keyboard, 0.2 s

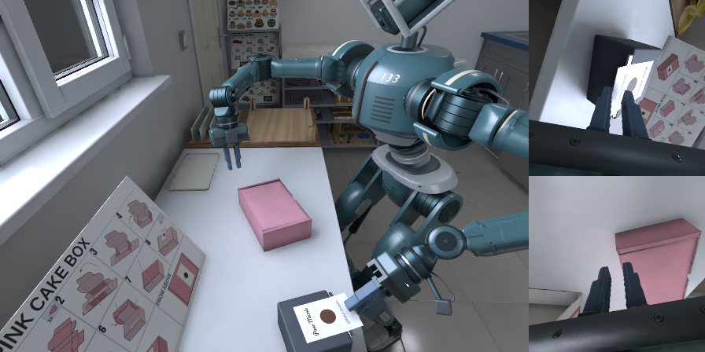R -115 491 833, 9 97 -24, 93 0 36, 17. L 156 553 374, -77 61 -19, -59 -79 -16, 14. Base. Camera 641, -2 54 84, 100 4 0

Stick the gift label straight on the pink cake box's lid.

R> x17 L> x14
